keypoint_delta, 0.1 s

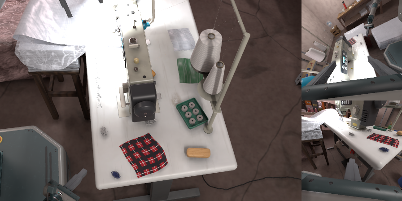R -231 1331 428, 43 47 77, 86 3 -51, 0. L -229 969 975, 40 60 -69, -90 39 -18, 128. Camera 2053, 3 87 50, 100 -3 0

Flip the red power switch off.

R512528535514488499513487498 L500500500500500500500500500
